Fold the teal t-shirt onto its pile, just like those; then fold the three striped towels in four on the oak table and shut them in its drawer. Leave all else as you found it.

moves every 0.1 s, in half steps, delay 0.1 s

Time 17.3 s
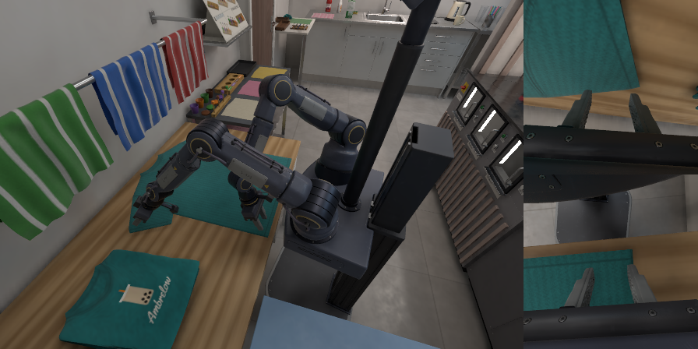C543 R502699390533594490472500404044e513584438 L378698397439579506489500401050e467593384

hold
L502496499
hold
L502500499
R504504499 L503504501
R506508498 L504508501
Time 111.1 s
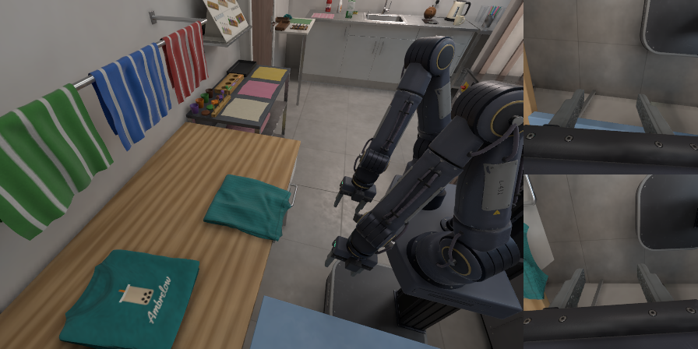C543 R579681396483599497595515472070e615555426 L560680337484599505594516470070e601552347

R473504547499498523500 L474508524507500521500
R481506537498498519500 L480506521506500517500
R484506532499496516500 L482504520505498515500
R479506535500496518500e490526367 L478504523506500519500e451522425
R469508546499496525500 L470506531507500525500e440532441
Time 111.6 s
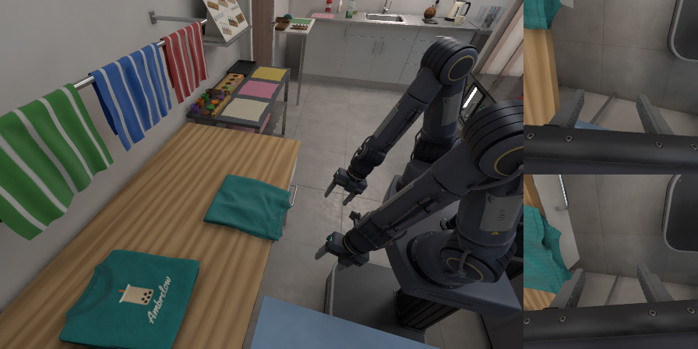C543 R573683407465594494591532475070e619554409 L553683343468594509590533472070e592553325

R459510556498496531500 L464510541510500528500
R456510552497496535500 L463512545513500530500
R457512548497496535500 L465514548513500530500
R460514541497494535500 L465514548513500530500
R459514536499494533500 L467514546511500530500
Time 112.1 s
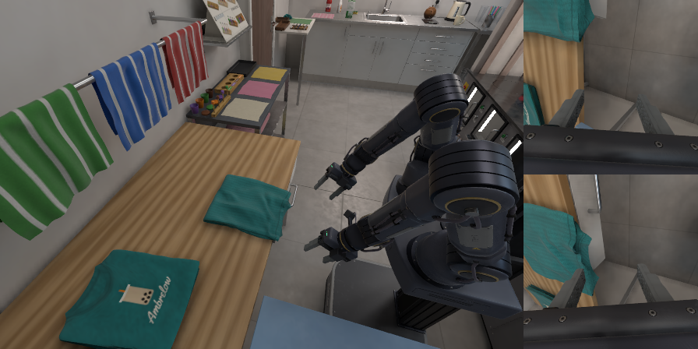C543 R564685418446584491583551477070e606569388 L544685351449585515581553475070e575563316

R460516531503498532500e430582497 L467516544511500530500
R460518525507500531500 L468520544510500528500
R464522522509500531500 L470522543510500528500
R466524522508500529500 L472524543508500527500
R470526521508500527500 L476524542507500525500
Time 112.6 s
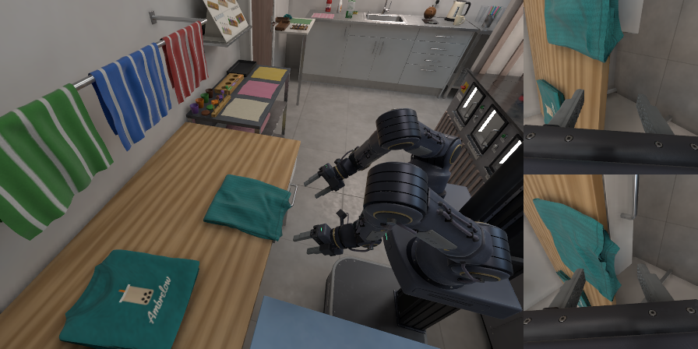C543 R551690426423564491564574481070e589589387 L534691363427565522563576482070e558581325

R474528520510500527500 L478526541507500525500
R477528515509500525500 L479526537507500525500
R480526512507500523500 L483524534507500521500
R482524512506500519500 L486522532506500519500
R486520509506500517500 L487520527506500517500
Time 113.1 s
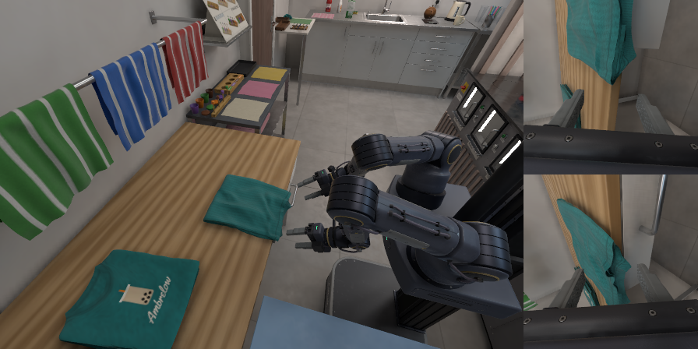C543 R544697430411546494546588487070e579609388 L528697373415547525545588486070e549600337

R487518507505500515500 L489518523505500515500
R491512504503500512500 L491512516504500509500
R497506503 L498504509
hold
hold
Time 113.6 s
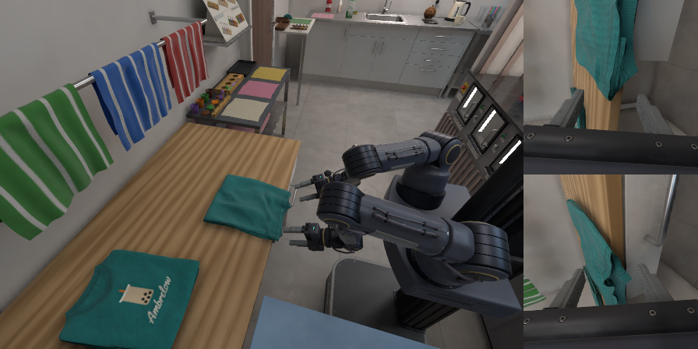C543 R541701432407535496536593489070e576619391 L525701378411537526536593490070e547610343

hold
R492502500 L493502504
R484504501 L485506505
R474508502 L475508509
R470510502 L472508510
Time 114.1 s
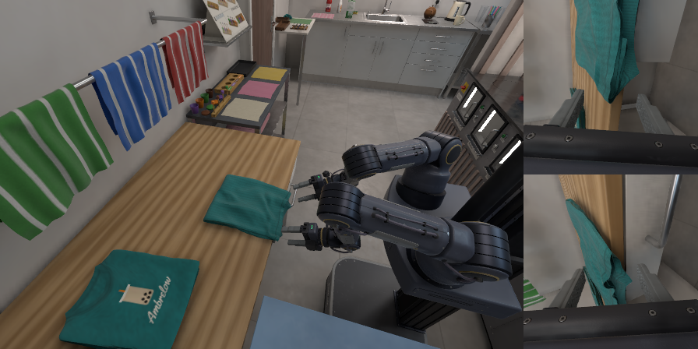C543 R538702432407536495536593489070e576619391 L523702378411538526536593490070e547610342

R465512501 L468508511
R467510501 L470510511
R472508502 L475508509
R478508503 L481506508
L489502504
